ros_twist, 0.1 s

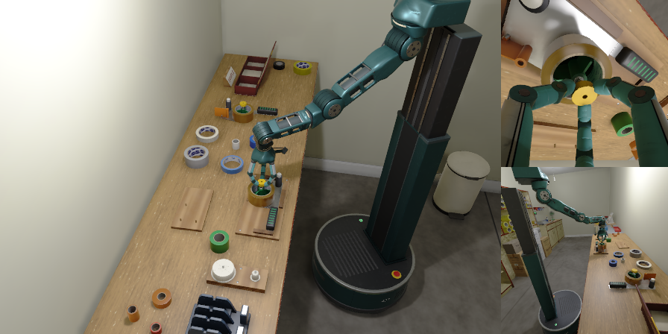R 620 61 106, 11 24 -97, 39 88 26, 26, tips 0 -22 152, 18 11 152, -18 10 152. Base. Camera 1043 1261 1290, -23 -72 -66, -96 29 1

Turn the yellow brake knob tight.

twist: {linear: {x: 0.000, y: 0.000, z: 0.000}, angular: {x: -0.01, y: 0.00, z: -2.15}}
gripper: {position: 0.011}
thumb: {thumb_x: 0.000, thumb_y: 0.000, thumb_z: 0.000}
index: {index_x: 0.000, index_y: 0.000, index_z: 0.000}
middle: {middle_x: 0.000, middle_y: 0.000, middle_z: 0.000}
cmd_vel: {linear: {x: 0.000, y: 0.000}, angular: {z: 0.00}}
